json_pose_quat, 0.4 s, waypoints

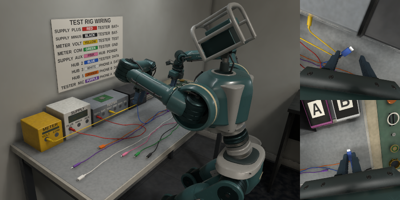R 430 -279 93, 18 1 -98, 0 -100 0, 11. L 475 11 78, 18 17 -97, 15 -98 -14, 57. Base. Camera -306 1012 611, 53 -76 -38, -81 -59 4
{"right": {"position": [0.430, -0.279, 0.093], "rotation": [0.002, -0.996, -0.001, -0.091], "gripper": 0.011}, "left": {"position": [0.475, 0.011, 0.078], "rotation": [0.077, -0.990, -0.068, -0.095], "gripper": 0.057}, "base": [0.000, 0.000, 0.000]}

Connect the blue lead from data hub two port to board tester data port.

{"right": {"position": [0.431, -0.281, 0.092], "rotation": [0.003, -0.996, -0.001, -0.090], "gripper": 0.000}, "left": {"position": [0.475, 0.002, 0.080], "rotation": [0.057, -0.991, -0.076, -0.091], "gripper": 0.000}, "base": [0.000, 0.001, 0.003]}
